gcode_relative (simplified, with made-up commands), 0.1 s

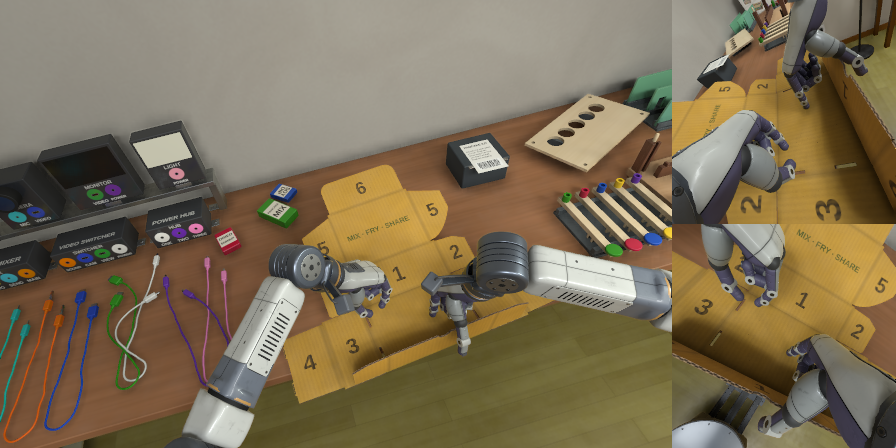R 504 77 35, -40 11 -91, 90 23 -36, 68, tips 17 -9 122, 15 104 124, 6 44 75, -10 40 66, -21 39 60. L 565 207 42, -15 -9 -99, -51 86 0, 5, tips 17 -34 121, 16 -65 124, 6 -44 71, -10 -40 63, -21 -39 57. Base. Camera 161 218 736, 68 5 -73, -8 -99 -14

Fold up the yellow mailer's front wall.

T1 G91 G1 X0.0 Y0.0 Z0.0 A0.0 B0.0 C0.0 S68.3
T2 G91 G1 X0.3 Y12.0 Z1.5 A-1.0 B1.5 C3.7 S32.8
T2 M100 (middle) 0.0 0.1 -1.0
T2 M100 (ring) 0.0 0.1 -1.0
